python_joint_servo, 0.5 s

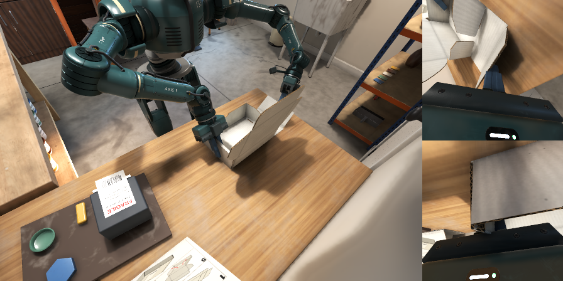R joints 103 39 -125 118 45 -61 99, 501 -163 28, 59 -2 -80, 4 100 0, 9. L joints 68 61 -82 99 -68 45 -140, 498 185 34, 23 -68 -69, -22 66 -72, 0. Torso joints 376. Base. Camera 762 -487 610, -43 45 -78, 68 74 5
right.servo_j([1.802, 0.680, -2.182, 2.052, 0.792, -1.061, 1.727])
right.gripper.move(0.009)
left.servo_j([1.188, 1.067, -1.429, 1.722, -1.190, 0.787, -2.450])
left.gripper.move(0.000)
torso.move(0.376)
base.move(0.000, 0.000, 0.000)

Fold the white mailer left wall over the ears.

right.servo_j([1.783, 0.671, -2.183, 2.058, 0.733, -1.073, 1.770])
right.gripper.move(0.000)
left.servo_j([1.264, 0.904, -1.390, 1.660, -1.138, 0.982, -2.524])
left.gripper.move(0.048)
torso.move(0.375)
base.move(0.000, 0.000, -0.001)
